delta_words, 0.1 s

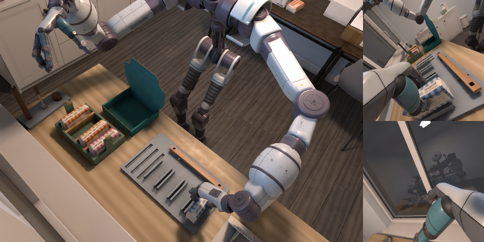R -292 641 690, 57 56 -60, -66 -13 -74, 119, tips 21 -14 152, 30 130 154, 6 130 155. L 216 1111 403, -12 99 1, 79 10 -60, 31, tips 22 -33 153, 34 -84 155, 9 -84 154. Camera 1230, 9 81 58, 99 -11 0

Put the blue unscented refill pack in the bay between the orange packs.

R right 0t500500500 L left 2 up 22 away 1 tipaway 0 close 16t500494499i500504499m500505499
